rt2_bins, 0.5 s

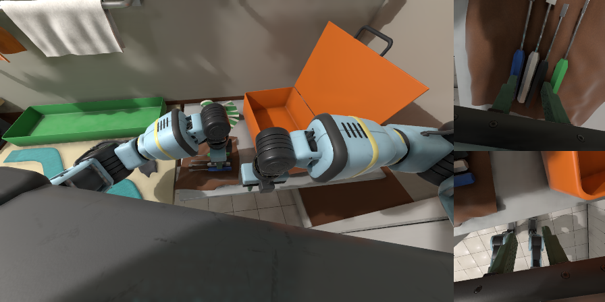R 354 -57 851, 1 -1 -100, 25 -97 1, 39. L 446 84 811, 0 -1 -100, 97 23 0, 38. Base. Head 9 57. Camera 179 11 1307, 53 9 -84, 16 -99 0

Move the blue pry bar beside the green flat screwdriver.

0 128 128 128 128 128 128 166 128 129 139 128 128 128 167 128 128 128 128 128
